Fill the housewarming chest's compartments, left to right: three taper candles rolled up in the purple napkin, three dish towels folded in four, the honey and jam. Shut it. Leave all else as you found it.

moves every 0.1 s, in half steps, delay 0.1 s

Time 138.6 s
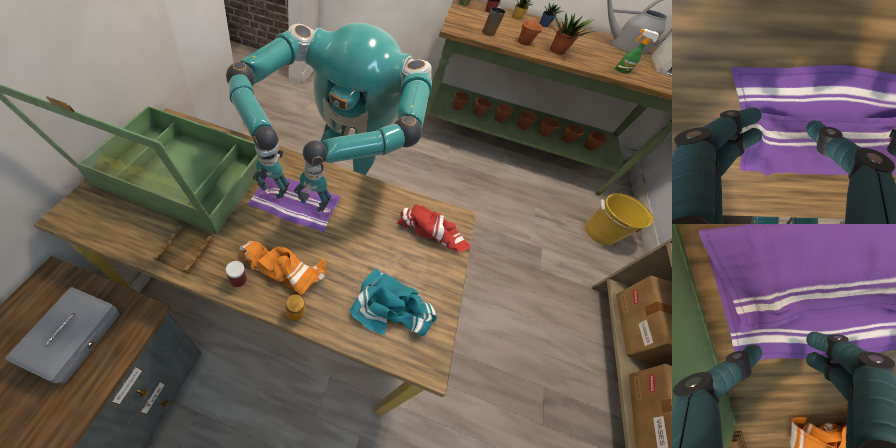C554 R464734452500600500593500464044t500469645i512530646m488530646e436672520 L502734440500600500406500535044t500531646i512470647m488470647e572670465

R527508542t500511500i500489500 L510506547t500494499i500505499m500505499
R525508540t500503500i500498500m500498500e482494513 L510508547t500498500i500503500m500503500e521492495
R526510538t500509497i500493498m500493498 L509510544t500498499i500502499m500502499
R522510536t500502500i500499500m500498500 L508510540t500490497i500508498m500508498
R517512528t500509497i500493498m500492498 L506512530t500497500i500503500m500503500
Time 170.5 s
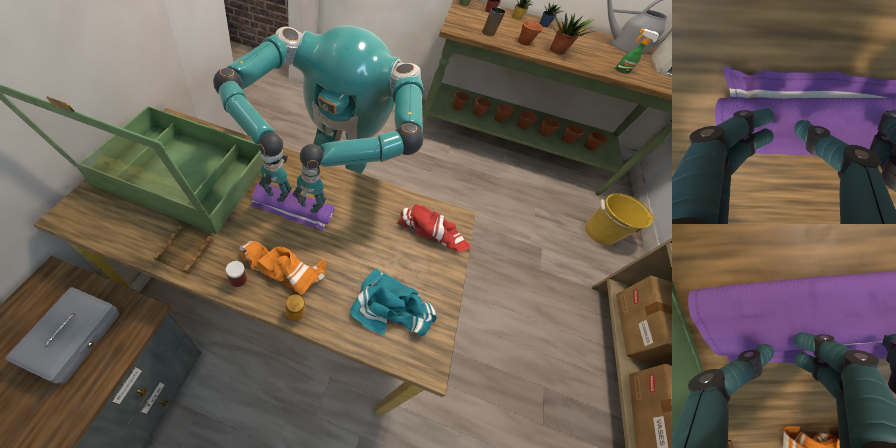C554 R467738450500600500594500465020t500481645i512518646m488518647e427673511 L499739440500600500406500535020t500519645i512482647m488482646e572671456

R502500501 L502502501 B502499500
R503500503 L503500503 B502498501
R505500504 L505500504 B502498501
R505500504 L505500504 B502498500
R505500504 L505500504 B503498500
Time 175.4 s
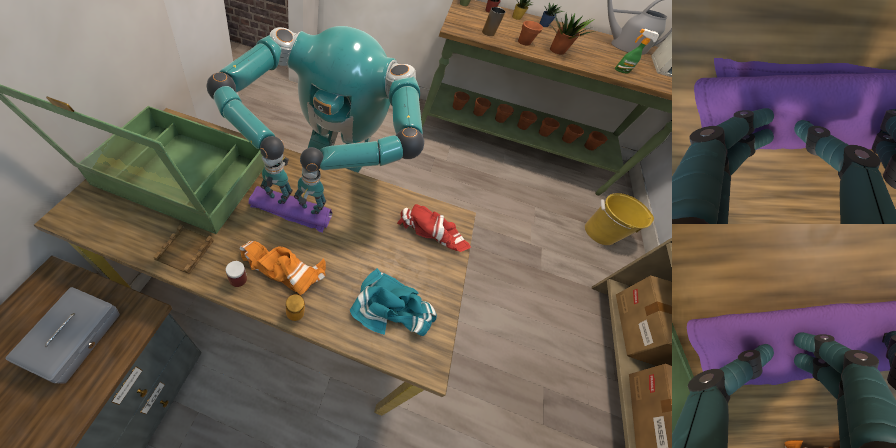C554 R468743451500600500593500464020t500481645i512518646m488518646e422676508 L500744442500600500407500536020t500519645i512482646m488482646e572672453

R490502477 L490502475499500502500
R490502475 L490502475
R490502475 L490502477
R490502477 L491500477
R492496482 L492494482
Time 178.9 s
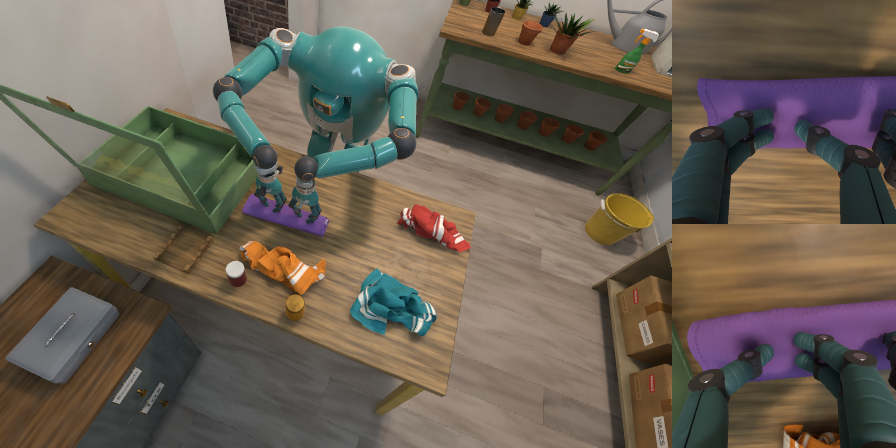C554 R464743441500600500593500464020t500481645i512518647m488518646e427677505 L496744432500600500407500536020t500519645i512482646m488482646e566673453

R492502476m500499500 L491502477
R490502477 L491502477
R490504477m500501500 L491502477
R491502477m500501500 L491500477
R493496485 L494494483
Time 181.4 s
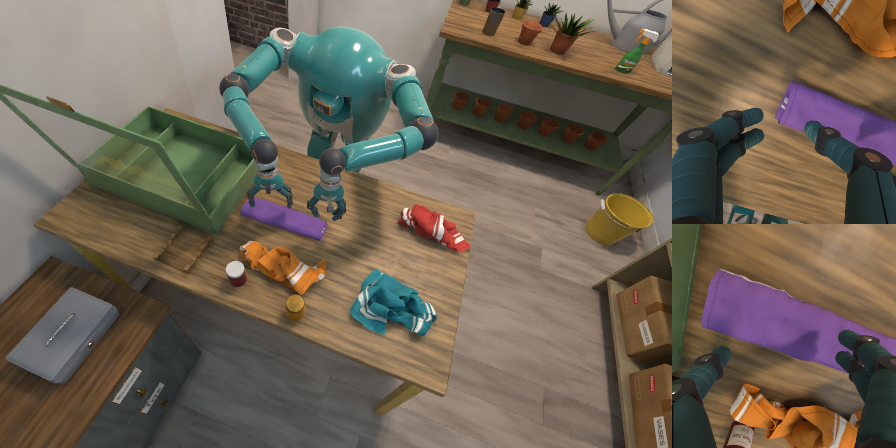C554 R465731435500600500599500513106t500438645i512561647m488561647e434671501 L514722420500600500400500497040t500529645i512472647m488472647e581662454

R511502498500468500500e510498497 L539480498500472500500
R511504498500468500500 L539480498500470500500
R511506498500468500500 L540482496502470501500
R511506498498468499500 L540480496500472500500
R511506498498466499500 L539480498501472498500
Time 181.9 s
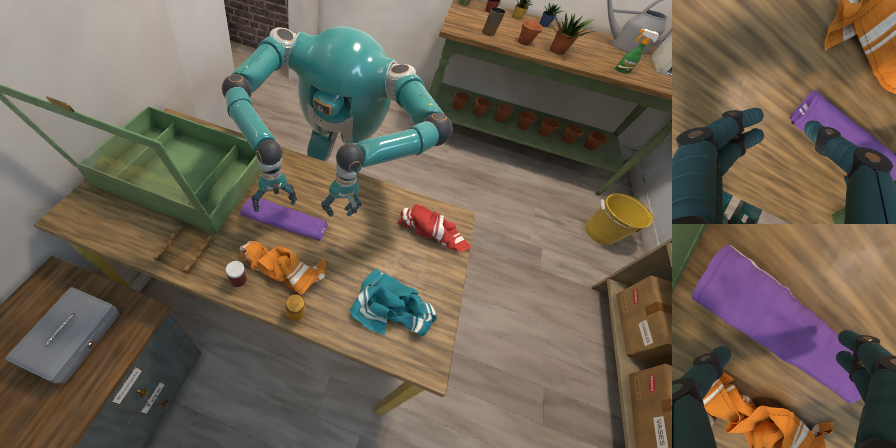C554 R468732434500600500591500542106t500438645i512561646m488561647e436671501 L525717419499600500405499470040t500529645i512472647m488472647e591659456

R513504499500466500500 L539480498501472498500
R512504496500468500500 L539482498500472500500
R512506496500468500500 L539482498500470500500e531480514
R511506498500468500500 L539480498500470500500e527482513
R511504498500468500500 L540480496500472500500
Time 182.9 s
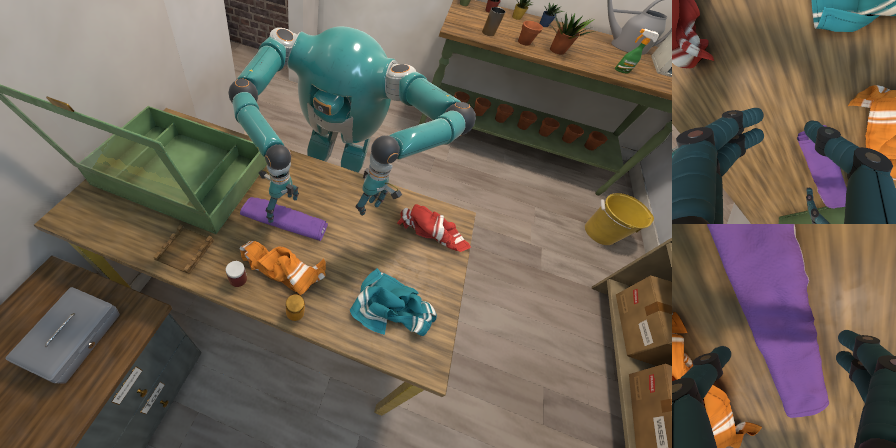C554 R475734433500600500549500587106t500438645i512561646m488561647e441674499 L547706418499600500434500425040t500529645i512472647m488472647e607653462

R511504498500470500500 L537482497501472498500
R507502498500480500500 L524490499501484498500
L509498499500494500500
R498500499
hold
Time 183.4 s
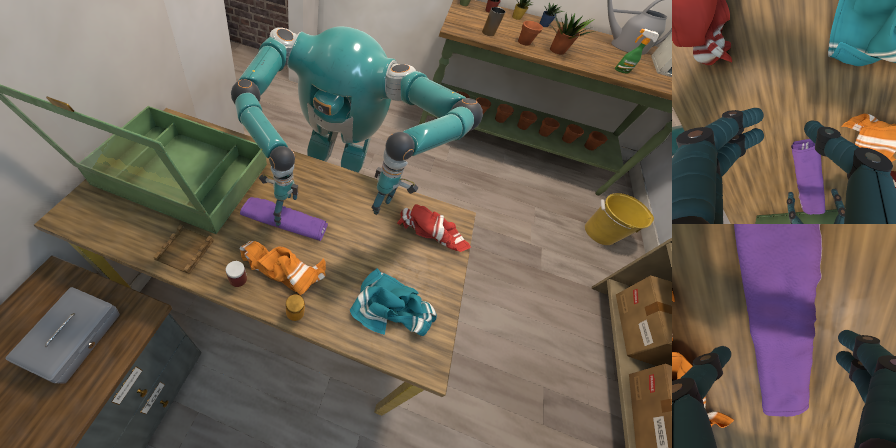C554 R477735433500600500530500596106t500438645i512561646m488561647e443673498 L554703417500600500449500414040t500529645i512472647m488472647e612651465

R500502500
R500512500
R500524500
R500530500
R499530502
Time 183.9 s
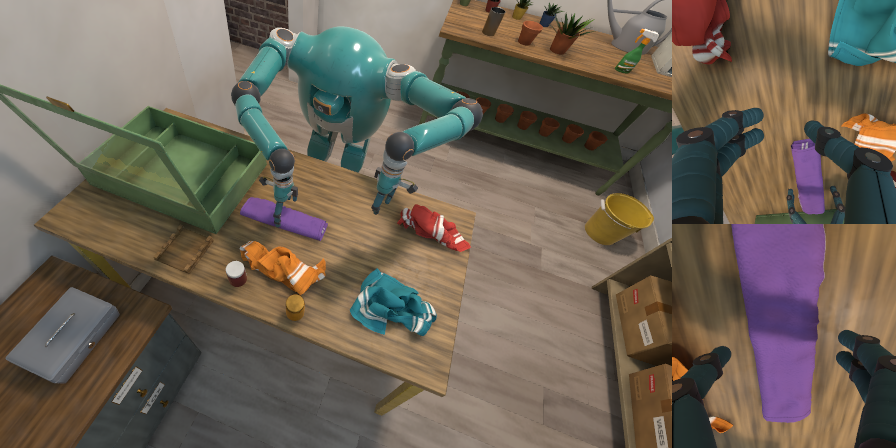C554 R477738432500600500530500595106t500438645i512561646m488561647e443675498 L554703417500600500449500414040t500529645i512472647m488472647e612651465

R499530502
R500530500
R500530500
R499528502
R500518500
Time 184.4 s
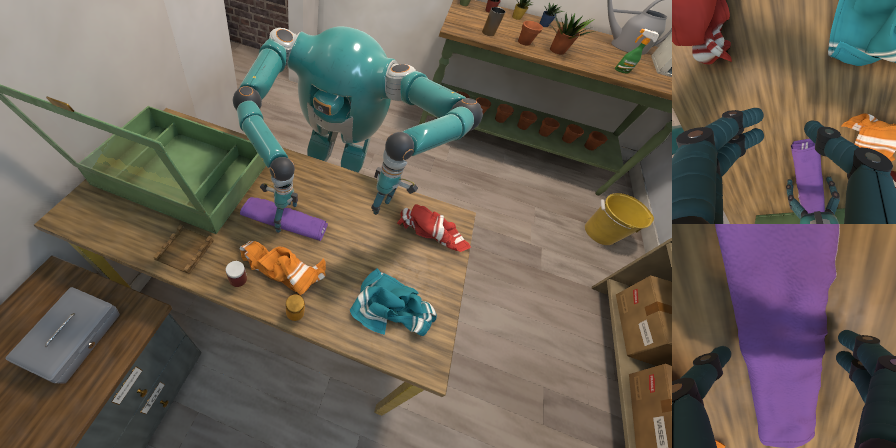C554 R477747433500600500530500595106t500438645i512561646m488561647e444679498 L554703417500600500449500414040t500529645i512472647m488472647e612651465

hold
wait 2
Rt500506500i500495500m500495500
hold
Ri500495500m500495500
Ri500494500m500495500
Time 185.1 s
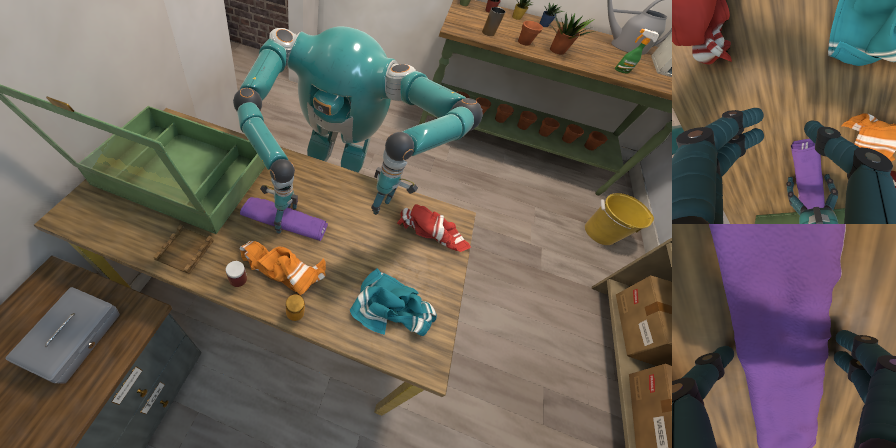C554 R477748433500600500530500595099t500442645i512557646m488558647e444681498 L554703417500600500449500414040t500529645i512472647m488472647e612651465

Rt500501500m500495500
Rt500502500i500494500m500495500
Rt500503500i500494500m500495500
Rt500504500i500494500m500495500
Rt500504500i500494500m500495500
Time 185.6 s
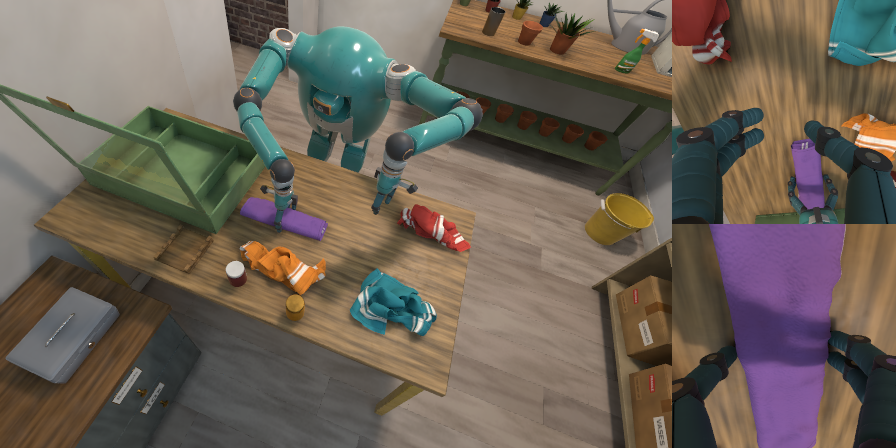C554 R477748433500600500530500595088t500445645i512550646m488551646e444681498 L554703417500600500449500414040t500529645i512472647m488472647e612651465

Rt500504500i500495500m500495500
Rt500504500i500495500m500495500
Rt500504500i500495500m500495500
Rt500504500i500495500m500495500
Rt500504500i500495500m500495500
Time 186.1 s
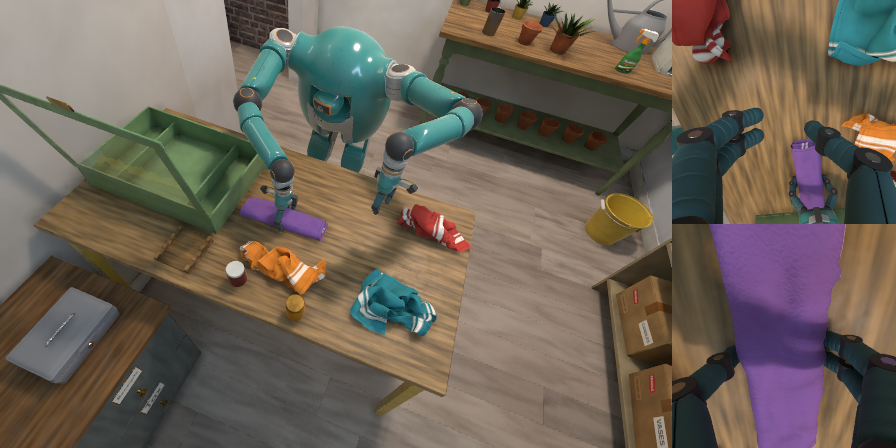C554 R477748433500600500530500595075t500451645i512542646m488544646e444681498 L554703417500600500449500414040t500529645i512472647m488472647e612651465

Rt500504500i500495500m500495500
Rt500504500i500495500m500495500
Rt500505500i500495500m500495500
Rt500505500i500495500m500495500
Rt500505500m500495500
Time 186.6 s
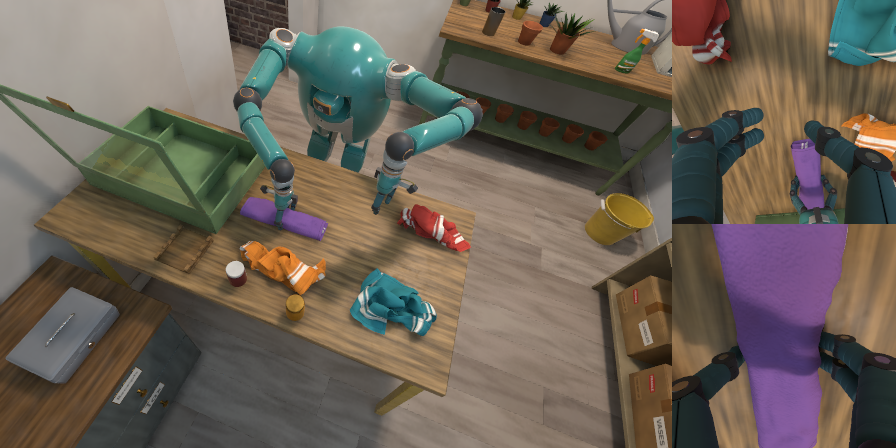C554 R477748433500600500530500595064t500455645i512537646m488537646e444681498 L554703417500600500449500414040t500529645i512472647m488472647e612651465

Rt500505500i500495500m500495500
Rt500501500m500495500
Ri500495500
Rt500501500i500495500m500495500
R500500500t500501500i500500499m500495500
Rt500501500m500495500
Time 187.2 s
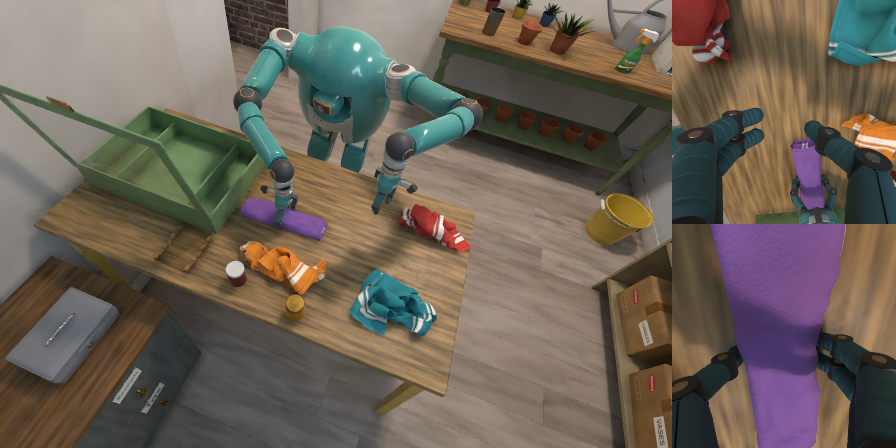C554 R477748433500600500530500595064t500453645i512535647m488534647e444681498 L554703417500600500449500414040t500529645i512472647m488472647e612651465

Rt500501500m500494500
hold
Rt500501500
Rt500503500i500499500m500497499
Rt500510500i500494500m500492498
Rt500516499i500490499m500488497
Rt500518498i500489498m500485496
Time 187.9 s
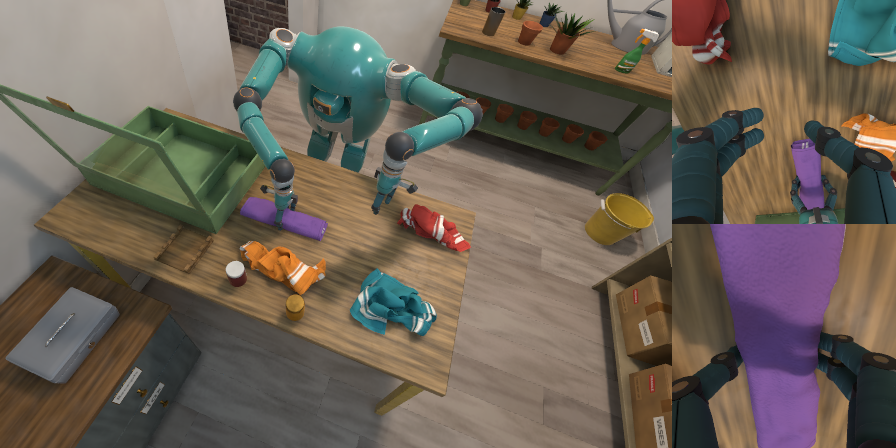C554 R477748433500600500530500595063t500454645i512534646m488533647e444681498 L554703417500600500449500414040t500529645i512472647m488472647e612651465

Ri500489498m500485497
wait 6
R500492500
R500484500
R500480500
R501482503t500516499i500490499
R499484502t500510499i500493499m500490498
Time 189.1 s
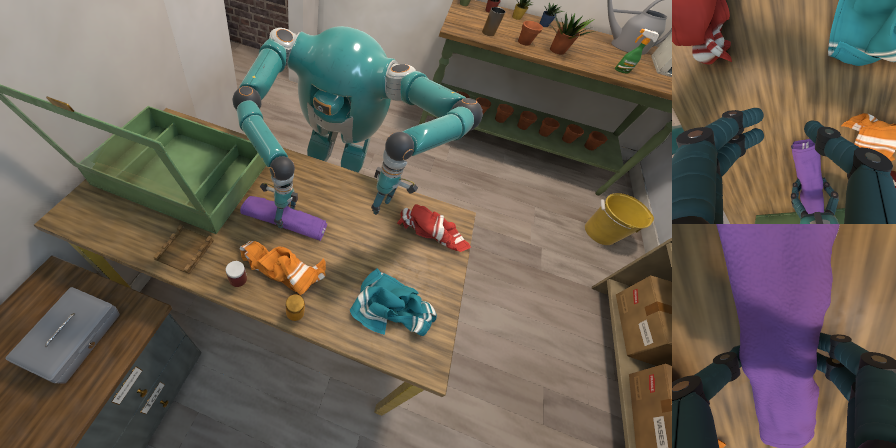C554 R477745433500600500530500595057t500457645i512532646m488531647e443679498 L554703417500600500449500414040t500529645i512472647m488472647e612651465

R498482499t500506500i500496500m500492499
R500480500t500504500i500495500m500494500
R500480500t500505500i500495500m500494500
R500482500t500506499i500494500m500494499
R500486500t500503501i500498502m500498502
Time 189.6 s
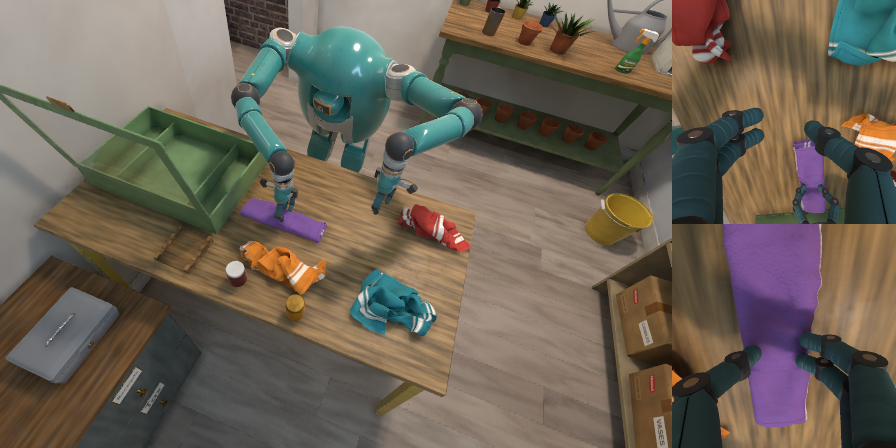C554 R477740433500600500530500595033t500470645i512522645m488518645e443677498 L554703417500600500449500414040t500529645i512472647m488472647e612651465

R502492501t500503501i500498502m500499502
Rt500503501i500497501m500498501
Rt500504500i500495500m500495500
Rt500504500i500495500m500495500
Rt500504500i500495500m500495500
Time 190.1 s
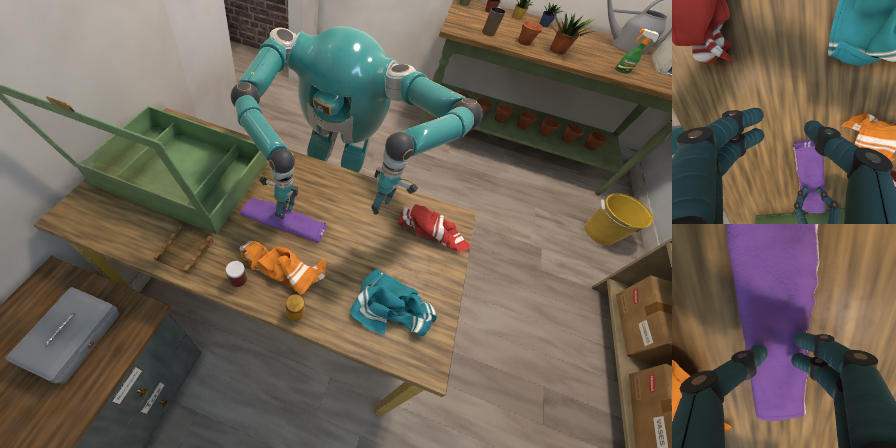C554 R477738433500600500530500595023t500476645i512517647m488514647e443676498 L554703417500600500449500414040t500529645i512472647m488472647e612651465

Rt500504500i500495500m500495500
Rt500504500i500495500m500495500
Rt500504500i500495500m500495500
Rt500504500i500495500m500496500
Rt500504500i500494500
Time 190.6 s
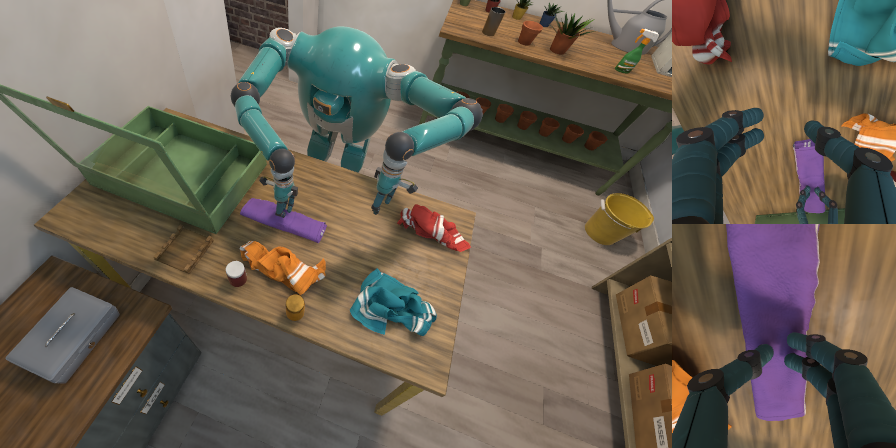C554 R477738433500600500530500595010t500481645i512510647m488507647e443676498 L554703417500600500449500414040t500529645i512472647m488472647e612651465

Rt500504500
Ri500502500m500505500 Lt500502500i500498500m500498500
R495492502500512500500t500493500i500515500m500516500 L489506500500498500500t500510500i500490500m500490500
R489484502500526500500t500484500i500522500m500522500 L475516503500496500500t500518500i500482500m500482500
R484478502500536500500t500476500i500525500m500528500 L466522504500496500500t500524500i500476500m500475500
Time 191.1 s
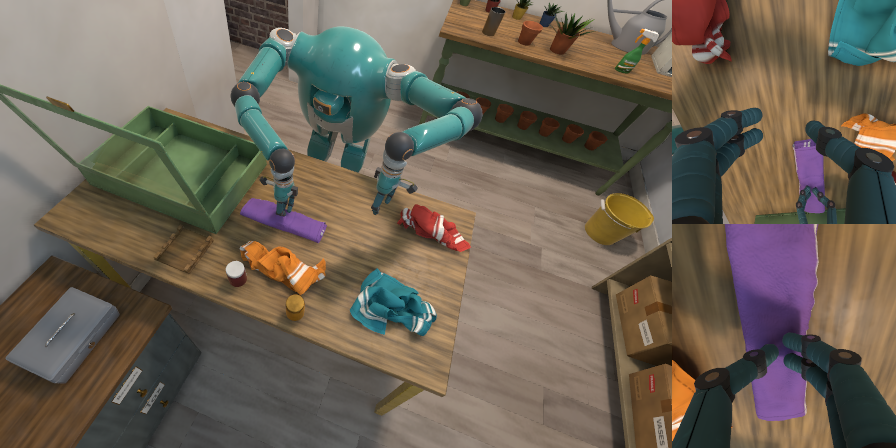C554 R477738433500600500533500594008t500485645i512509647m488509647e442675499 L553703417500600500449500414045t500532645i512469647m488470647e611652465

R481476504500538500500t500474500i500529500m500529500 L466524504500494500500t500523500i500476500m500476500
R483476504502538501500t500473500i500530500m500530500 L466522504500494500500
R483478504502538501500t500476500i500527500m500526500 L464522503500494500500
R481482504500538500500i500518499m500517499 L464522503500494500500
R479484505500538500500i500509499 L464522503500494500500
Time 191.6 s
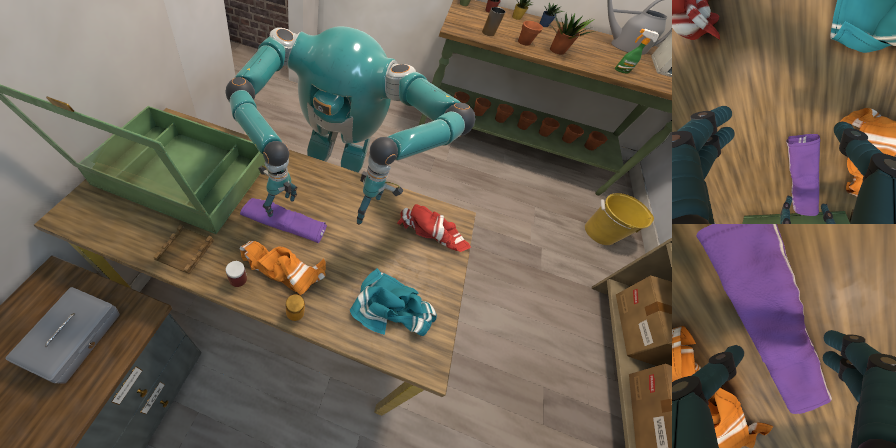C554 R473731434500600500563500578087t500447646i512551648m488552648e438673500 L544709418500600500454500411102t500560646i512441647m488441647e606654461

R481488505500538500500 L466518504500496500500
R485492505500538500500e485490507 L473514503500496500500
R486494503502538501500e492490503 L478512502500496500500
R488494504503538499500e492494503 L480512503500496500500
R488496504501536498500 L480512503
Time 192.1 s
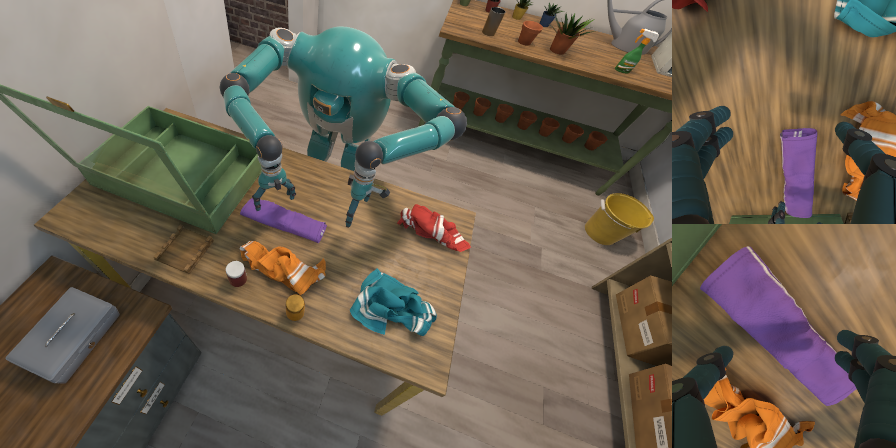C554 R468728436500600500586500551103t500440646i512560647m488560646e434670501 L536714419500600500458500409103t500561646i512440647m488440647e600656459

R486498503500536500500 L480510501499496502500
R484498502500538500500 L478510502
R486498503500538500500 L480510503500496500500
R485500505502538501500 L480512503
R485500505502538501500 L478510502500496500500
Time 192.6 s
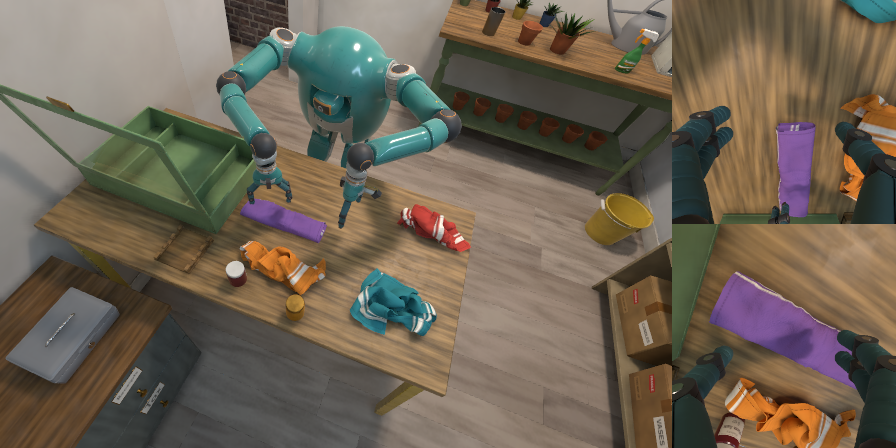C554 R464728436500600500598500518103t500439646i512560647m488560646e431670503 L531717420500600500461500408103t500561646i512440647m488440647e596657457

R483500504500538500500 L478510502
R483500504500536500500 L480510503500498500500
R486502503500536500500e490494505 L480510503500496500500
R486500503500538500500 L478510502500496500500
R485498505500538500500 L478510502500496500500
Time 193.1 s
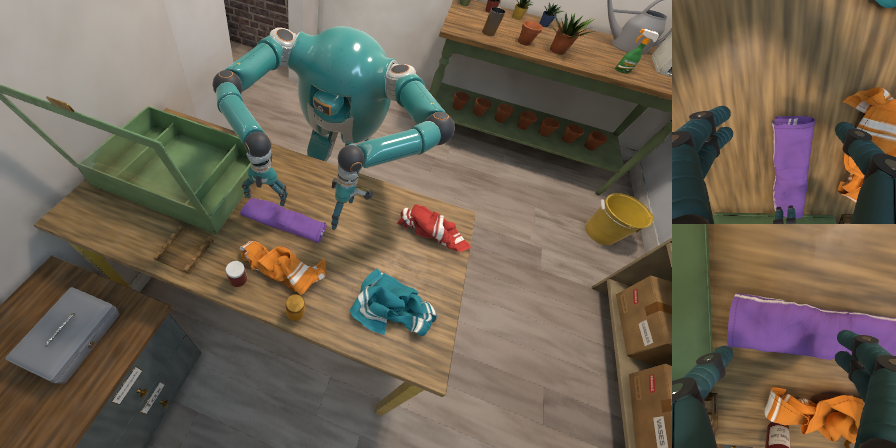C554 R460728438500600500599500483103t500439646i512560647m488560646e428670504 L525719421500600500463500407103t500561646i512440647m488440647e591659456

R485500505502538501500 L480510501
R484502502502538501500 L480512501500498500500
R486502503500538500500 L480512501500496500500
R486500503500538500500 L481510504
R486500503500536500500 L481510504500496500500
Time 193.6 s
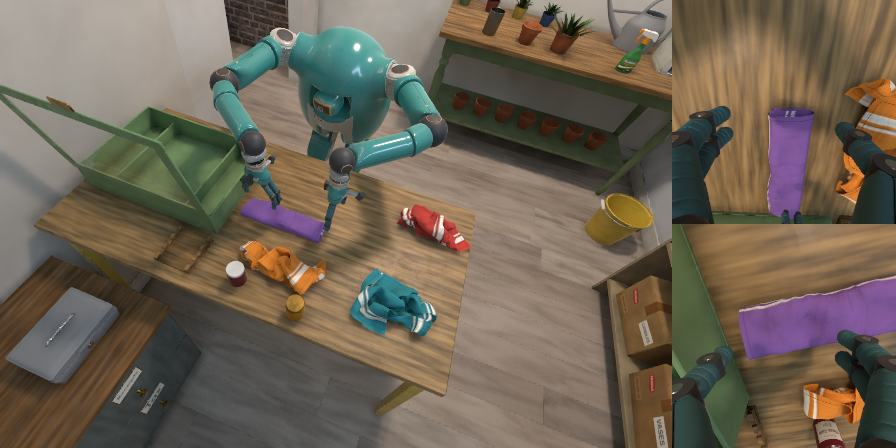C554 R456728439500600500586500449103t500439646i512560647m488560646e425670506 L519722421500600500466500406103t500561646i512440647m488440647e586660455

R488502504500536500500 L482510502
R488504504500538500500 L485510501500496500500
R488504504502538501500e494494504 L485510501
R488504504502538501500 L485510501
R489504502500538500500 L484512502
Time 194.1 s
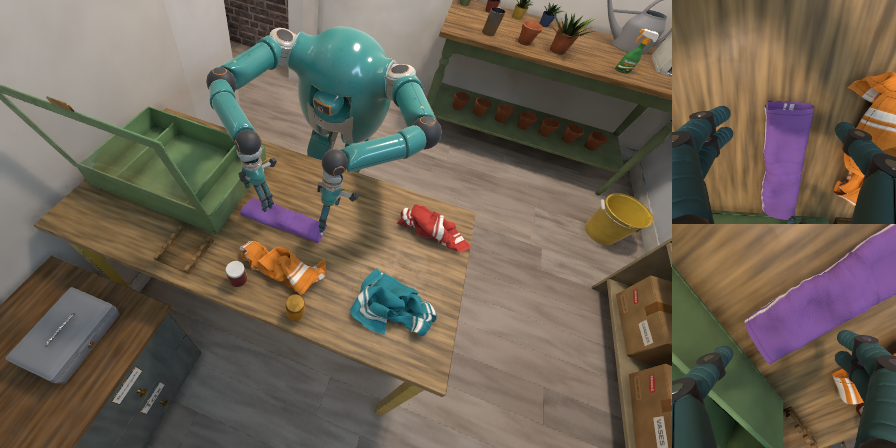C554 R453729440500600500564500423103t500439646i512560647m488560646e423670507 L515725422500600500469500405103t500561646i512440647m488440647e582662454

R489506502500538500500 L486512503
R489506502500536500500 L489512502
R490506503500536500500 L489512500
R490508503500538500500 L491512501
R491508501500538500500 L491512501
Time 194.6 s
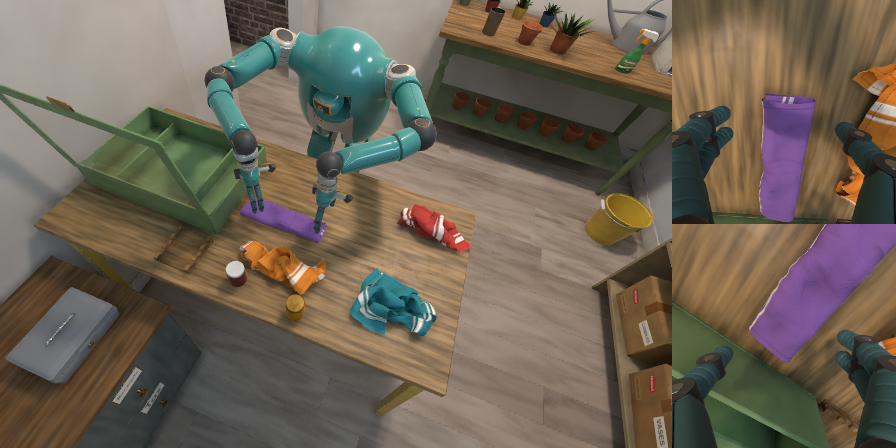C554 R450730441500600500533500406103t500439646i512560647m488560646e421670509 L511728422500600500469500405103t500561646i512440647m488440647e579664454

R493508502500538500500 L492512499
R493508502500538500500 L492512499
R490510503500538500500e495498502 L493512502
R490510503502538501500 L493512502
R490508503502536501500 L491512501
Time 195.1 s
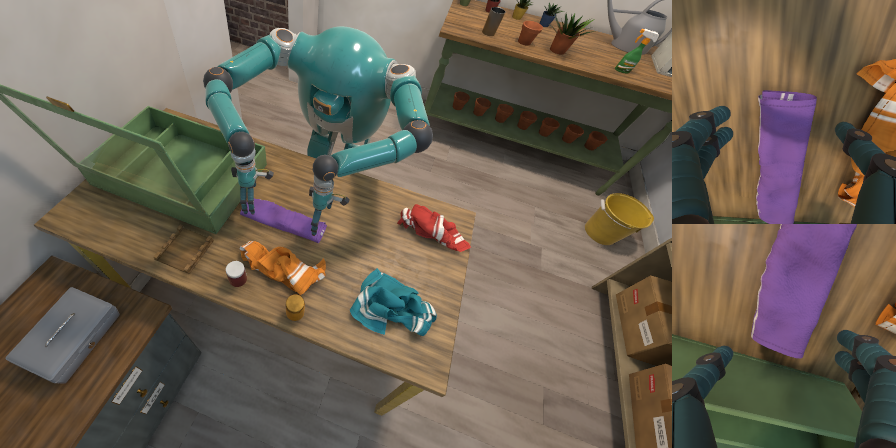C554 R447732441500600500498500400103t500439646i512560647m488560646e419671510 L509732422500600500469500405103t500561646i512440647m488440647e577665453

R493508502500536500500 L491512501
R494506500500526500500 L496508500
R497502501500512500500
hold
L500500500
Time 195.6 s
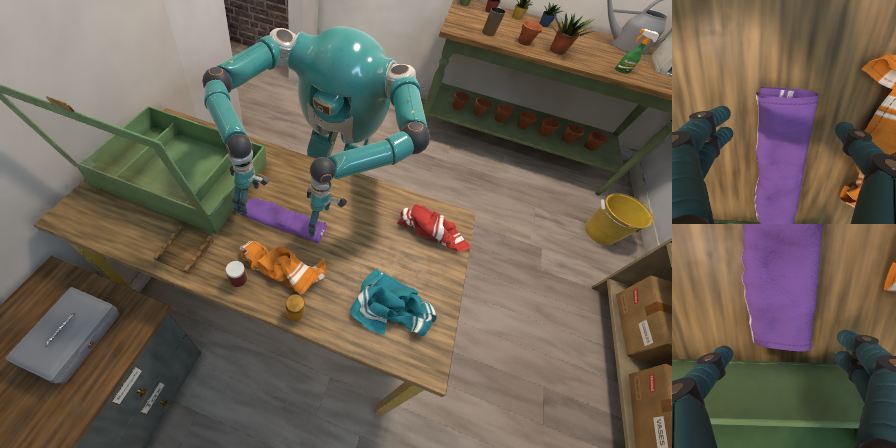C554 R446734442500600500472500404103t500439646i512560647m488560646e419672510 L508734422500600500469500405103t500561646i512440647m488440647e575667453

hold
R500510500 L498512499e497496501
R500524500 L498526499e496502500
R502534501 L496532499e496516499
R502534501500502500500 L498534499500502500500e496520499
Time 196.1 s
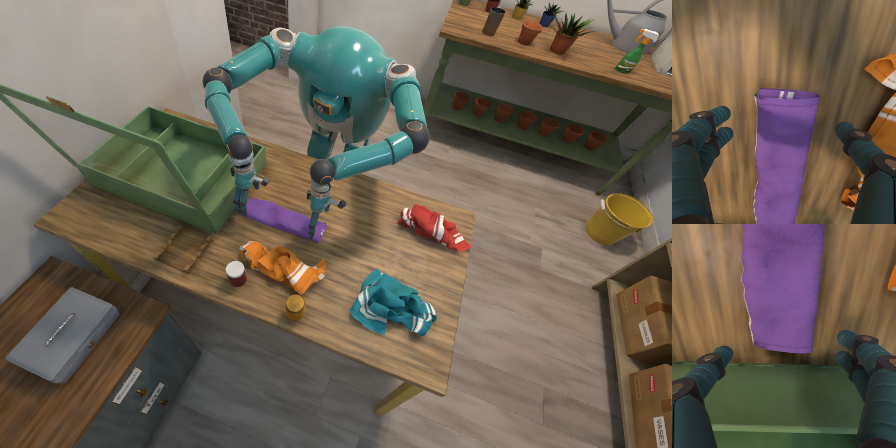C554 R446736442500600500472500404103t500439646i512560647m488560646e418673510 L507736422500600500469500405103t500561646i512440647m488440647e575666453

R502532501 L498534499
R500530500 L497532497
R501536503 L498536499
R500534500500502500500 L498534499500502500500
R500524500 L498524499
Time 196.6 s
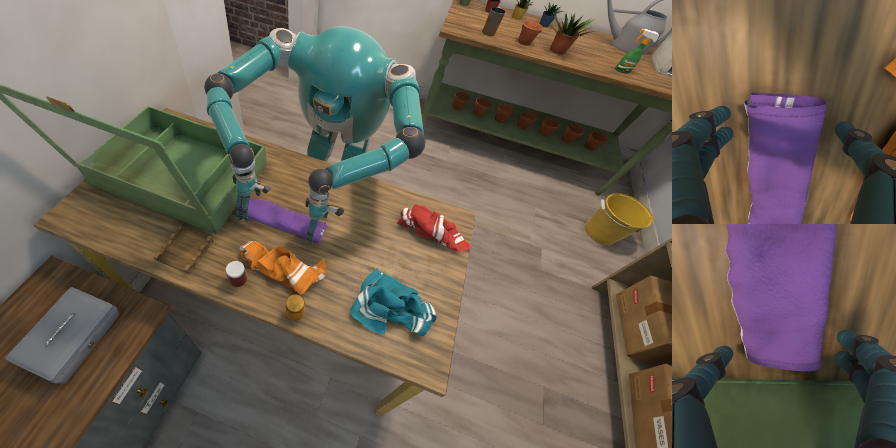C554 R446745442500600500472500404103t500439646i512560647m488560646e419678510 L507746422500600500468500405103t500561646i512440647m488440647e573672453

R500510500
L500502500
hold
Rt500503500i500499500m500498500 Lt500497500i500501500m500501500
Rt500507500i500496500m500495500 Lt500493500i500504500m500504500
Rt500506500m500495500 Lt500494500
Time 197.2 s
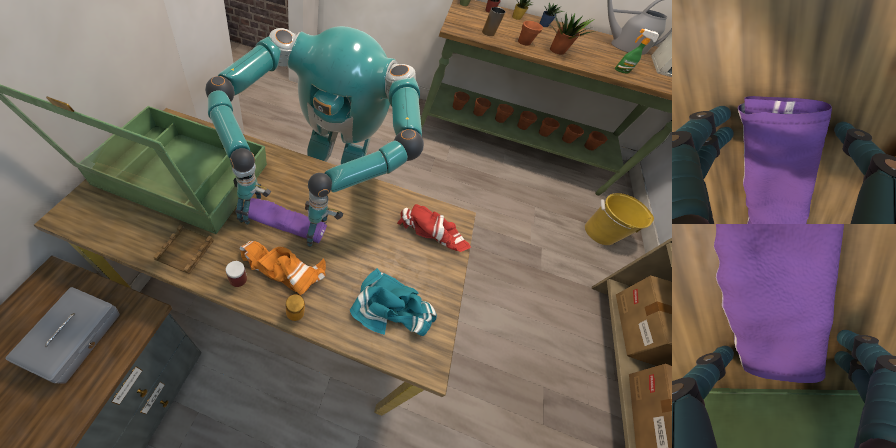C554 R446748442500600500471500404101t500441646i512559647m488559646e419680510 L507749422500600500468500405102t500559646i512440647m488441647e573674453

Rt500503500i500495500m500494500 Lt500497500i500504500m500504500
Ri500495500m500494500 Li500504500m500505500
Ri500495500m500494500 Li500504500
Rt500502500i500495500m500494500 Lt500499500i500504500m500505500
Rt500503500i500495500m500494500 Lt500497500i500504500m500505500
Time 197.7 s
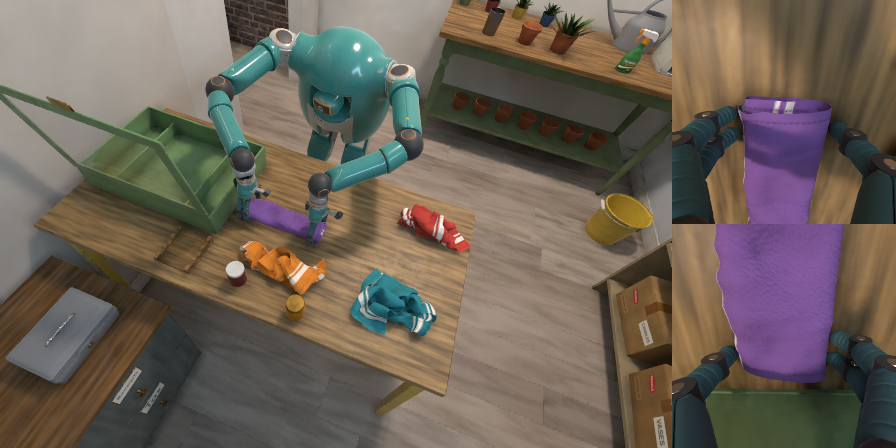C554 R446748442500600500471500404089t500445646i512552647m488550646e419680510 L507749422500600500468500405091t500555646i512446647m488447647e573674453

Rt500503500i500495500m500494500 Li500505500m500505500
Rt500504500i500495500m500494500 Lt500497500i500505500m500505500
Rt500504500i500495500m500495500 Lt500497500i500505500m500505500
Rt500504500i500495500m500495500 Lt500497500i500505500m500505500
Rt500504500i500495500m500495500 Lt500497500i500505500m500505500
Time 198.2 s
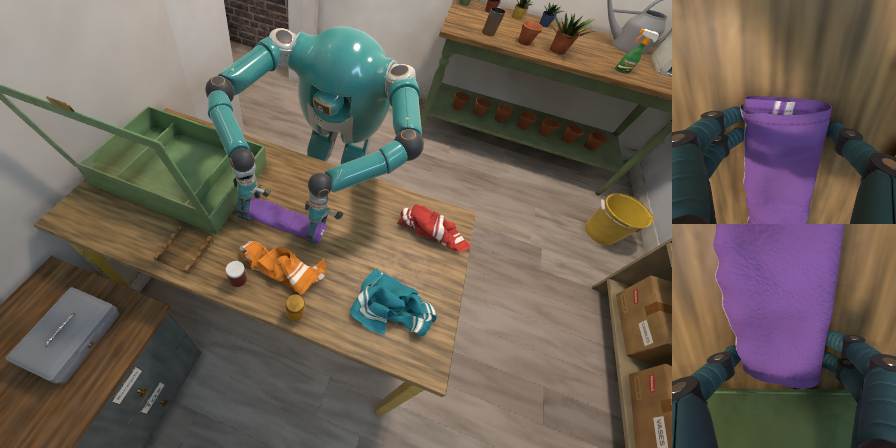C554 R446748442500600500471500404076t500451646i512545647m488542646e419680510 L507749422500600500468500405080t500551646i512453647m488454647e573673453

Rt500504500i500495500m500495500 Lt500496500i500505500m500505500
Rt500504500i500495500m500495500 Lt500496500i500505500m500505500
Rt500504500i500495500m500495500 Lt500496500i500505500m500505500
Rt500504500i500495500m500495500 Lt500496500i500505500m500505500
Rt500505500i500495500m500495500 Lt500496500i500505500m500505500
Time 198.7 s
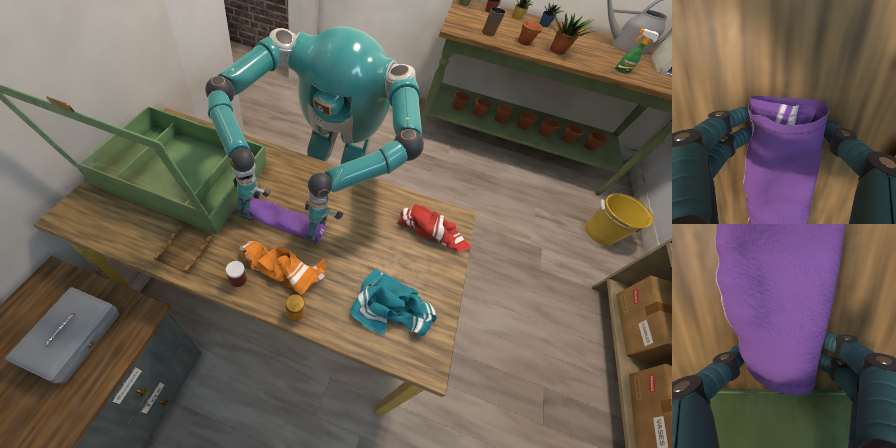C554 R446748442500600500471500404063t500456646i512538647m488535646e419680510 L507749422500600500468500405068t500546646i512460647m488461647e573673453

Rt500505500i500495500m500495500 Lt500496500i500505500m500505500
Rt500505500i500495500m500495500 Lt500495500i500505500m500505500
Rt500505500i500495500m500495500 Lt500495500i500505500m500505500
Rt500505500i500495500m500495500 Lt500495500i500505500m500505500
Rt500505500i500495500m500495500 Lt500495500i500505500m500505500
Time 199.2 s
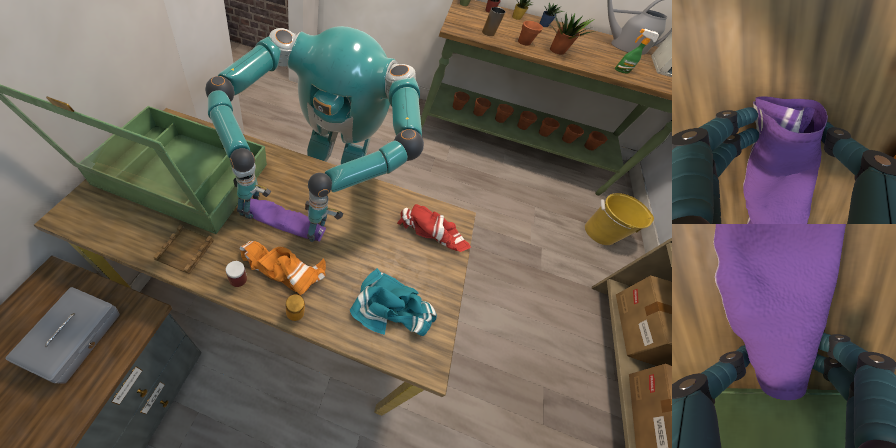C554 R446748442500600500471500404049t500463646i512531647m488528646e419680510 L507749422500600500468500405054t500539646i512467647m488468647e573673453

Rt500505500i500495500m500495500 Lt500495500i500505500m500505500
Rt500505500i500495500m500495500 Lt500495500i500505500m500505500
Rt500506500i500495500m500495500 Lt500495500i500505500m500505500
Rt500506500i500495500m500495500 Lt500495500i500505500m500506500
Rt500506500i500495500m500495500 Lt500495500i500505500m500506500
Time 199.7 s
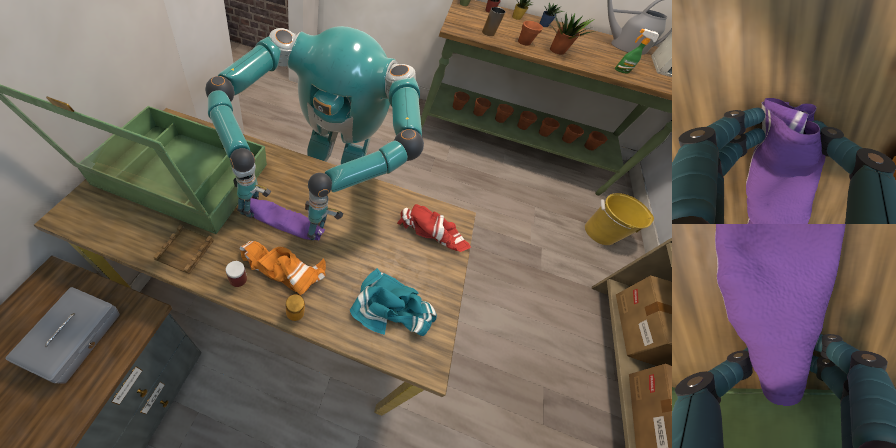C554 R446748442500600500471500404035t500471646i512525647m488521646e419680510 L507749422500600500468500405041t500532646i512474647m488474647e573674453

Rt500506500i500495500m500495500 Lt500494500i500505500m500506500
Rt500506500i500494500m500495500 Lt500494500i500505500m500506500
Rt500506500i500494500m500495500 Lt500494500i500505500m500506500
Rt500506500i500494500m500495500 Lt500494500i500505500m500507500
Rt500506500i500494500m500495500 Lt500494500i500505500m500507500
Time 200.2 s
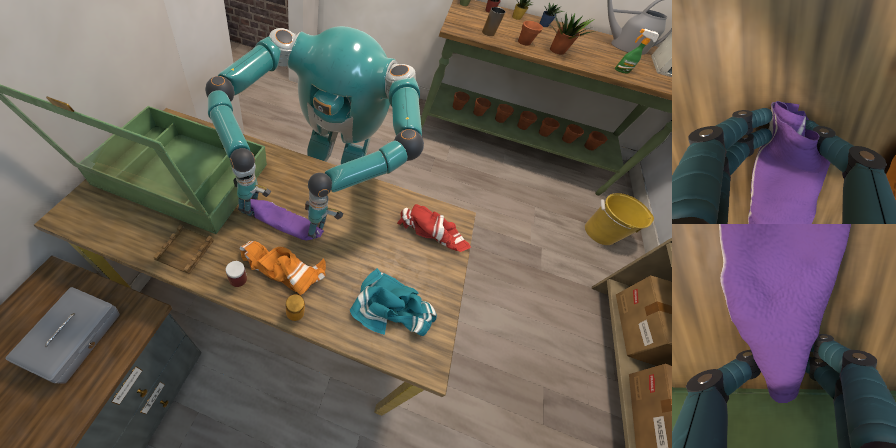C554 R446748442500600500471500404018t500480646i512517647m488514646e419680510 L507749422500600500468500405025t500524646i512481647m488481647e573673453

Rt500506500i500494500m500495500 Lt500494500i500506500m500507499
Rt500506499i500494499m500495500 Lt500494500i500506500m500508499
Rt500506499i500493499m500495500 Lt500494500i500506500m500507499
Rt500506500i500494500m500495500 Lt500493499i500506499m500507499
Ri500495500m500495500 Lt500493499i500506499m500507499
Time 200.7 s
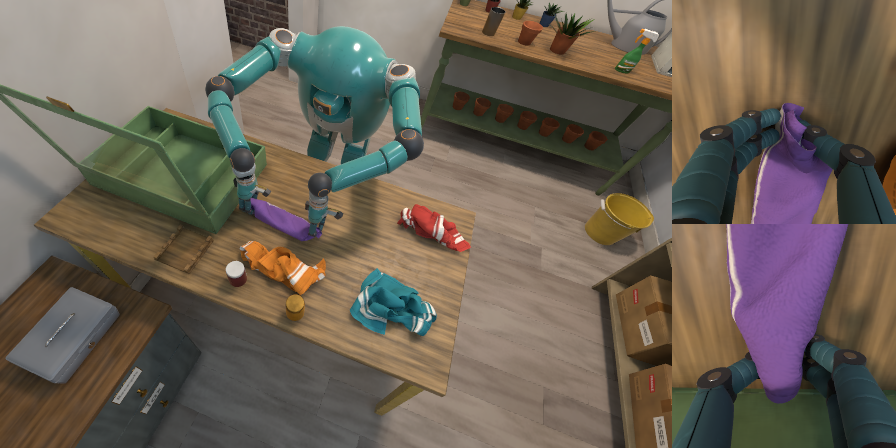C554 R446748442500600500471500404003t500488645i512509647m488507647e419680510 L506749422500600500467500405010t500516646i512489647m488489647e573673453

Rt500505500i500494500m500495500 Lt500493499i500505500m500507499
Rt500506500i500493499m500495500 Li500505500m500507499
Rt500507499i500492498 Lt500494500i500505500m500507499
Rt500508497i500492497m500494498 Lt500494500i500505500m500507499
Rt500516492i500485494m500487494 Lt500493499i500505500
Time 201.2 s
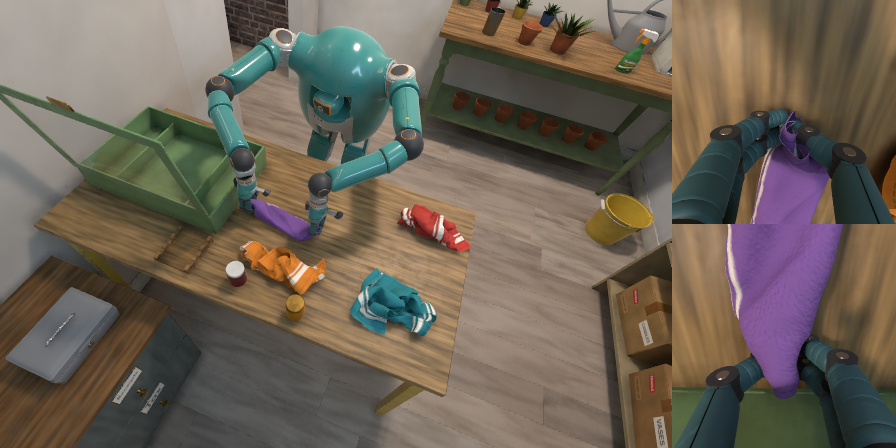C554 R446748442500600500471500404000t500491647i512507648m488504648e419680510 L507749422500600500467500405000t500510647i512496647m488493648e573673453

Rt500523487i500480490m500481490 Lt500491496i500506497m500509496
Rt500524486i500479489m500480489 Lt500483491i500513493m500516492
Lt500475486i500518490m500522489
Rm500482490
hold
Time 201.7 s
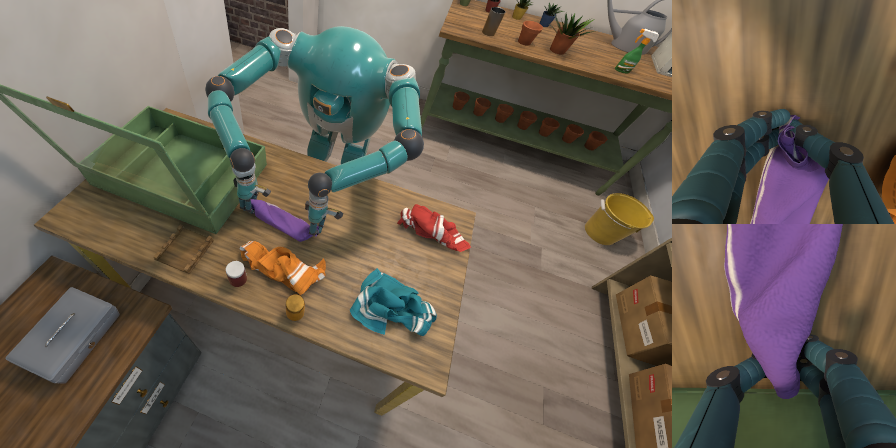C554 R446748442500600500471500404000t500493646i512506648m488502647e419680510 L506749422500600500467500405000t500508646i512498647m488495648e573673453

hold
hold
hold
hold
R502500501
L498500499
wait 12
R501500498
hold
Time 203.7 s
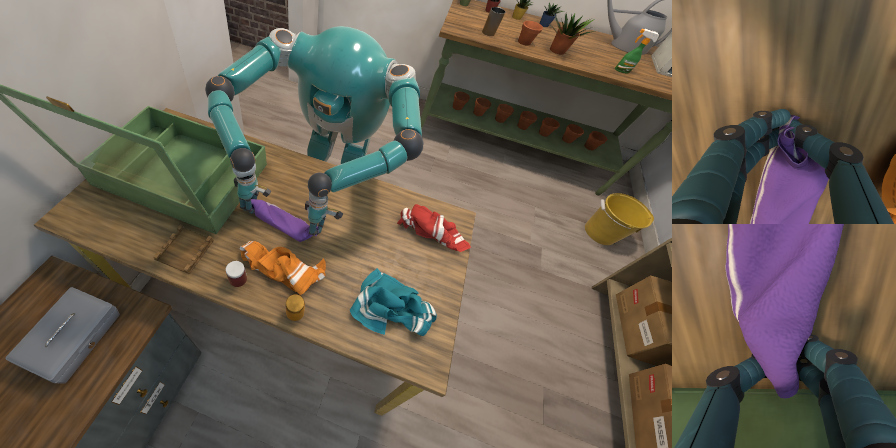C554 R446748442500600500471500404000t500493646i512506648m488502647e419680510 L506749422500600500467500405000t500508646i512498647m488495648e572673453

hold
Lt500480490i500514493m500518492
L499500502t500482491i500513494m500516493
hold
Lt500486493i500510495m500513494
